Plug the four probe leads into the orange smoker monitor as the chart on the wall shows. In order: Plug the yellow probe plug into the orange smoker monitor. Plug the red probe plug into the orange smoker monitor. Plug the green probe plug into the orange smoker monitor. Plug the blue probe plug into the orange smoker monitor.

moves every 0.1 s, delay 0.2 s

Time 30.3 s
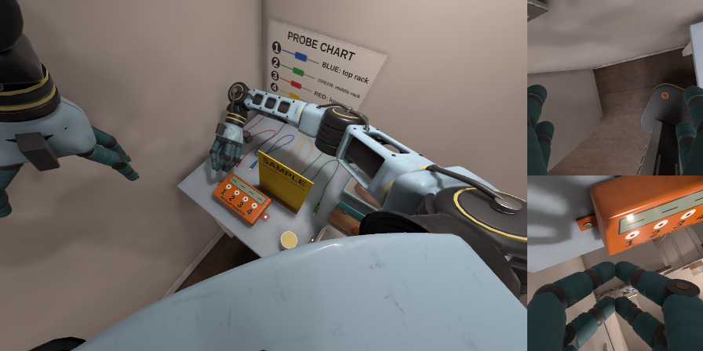C560 R466619325468555423574463443000t519494630i519507630m481506631r481494631e541575319 L432555281458590492572538558112t519566631i519434631m481434631r481566631e396503236 E480560

Rt500502500
hold
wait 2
Rm500496498
R502499500t500502499r500504498
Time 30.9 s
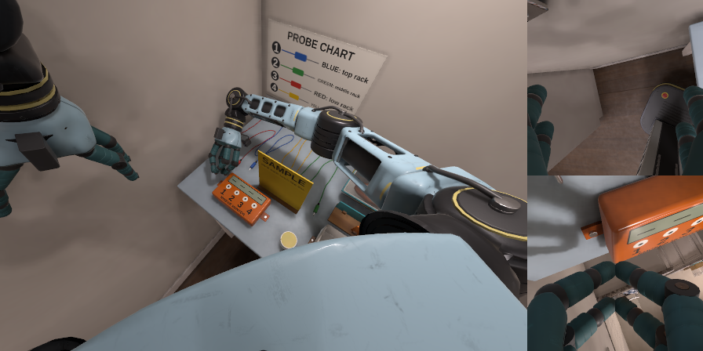C560 R465621325469556423573463443000t519494631i519507630m481506631r481494631e541575319 L432555281458590492572538558112t519566631i519434631m481434631r481566631e396503236 E480560

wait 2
Rt500502499
hold
Ri500496499
R504497500502500501500t500501499i500498499m500498498r500502498
R509494502505501503500t500496500i500503500m500505500r500496500
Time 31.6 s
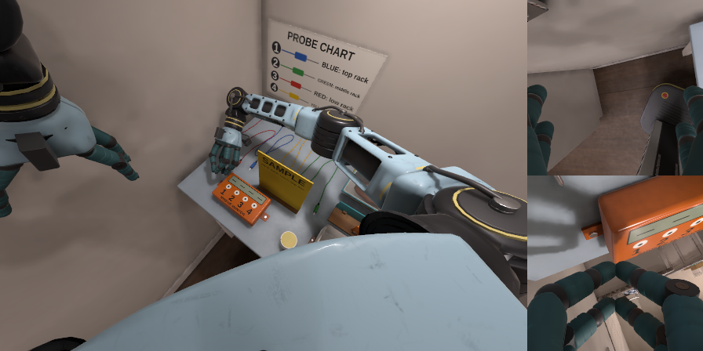C560 R466621325469556423573463443000t519494630i519507630m481506631r481494631e541575319 L432555281458590492572538558112t519566631i519434631m481434631r481566631e396503236 E480560

R519489507508502506500t500491500i500509500m500512500r500488500
R532486514511503509500t500490501i500510501m500513501r500487501
R544484519513503511500
R553484521515503512500m500504500r500496500
